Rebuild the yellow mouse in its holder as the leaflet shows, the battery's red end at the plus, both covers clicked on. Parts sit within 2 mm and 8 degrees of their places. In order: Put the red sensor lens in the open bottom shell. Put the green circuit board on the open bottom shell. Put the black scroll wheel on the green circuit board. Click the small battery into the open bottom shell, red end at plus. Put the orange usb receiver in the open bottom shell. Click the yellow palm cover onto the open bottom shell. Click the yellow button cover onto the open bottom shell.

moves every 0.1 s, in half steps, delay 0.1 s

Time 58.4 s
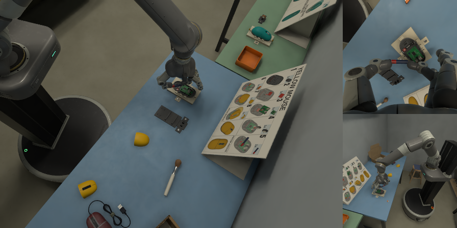C564 R525695380500600500592500538036t500469658i530600674m500528660r470600674e446569398

R518518526500428500500
R515522523500434500500e514514490
R511528518499452498500e513516496
R507530510501470498500e513516496
R504524505502486499500e510512497
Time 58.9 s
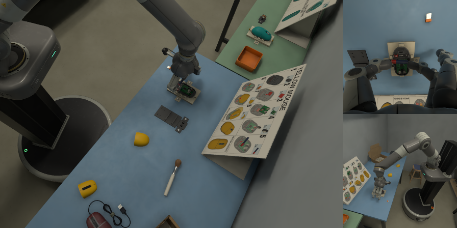C564 R529701386500600500556500583036t500469658i530600674m500528660r470600674e451574395

R500516500500496500500
R498508501
hold
R500500500
hold
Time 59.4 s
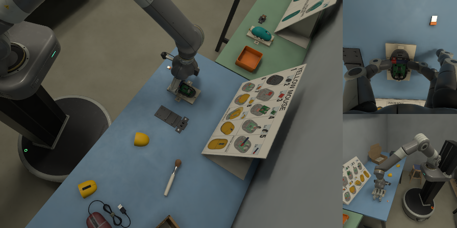C564 R529705387500600500552500585036t500469658i530600674m500528660r470600674e451575395

hold
R500506500
R502512499502502499500
R502512499502504499500
R500506500
R498502501
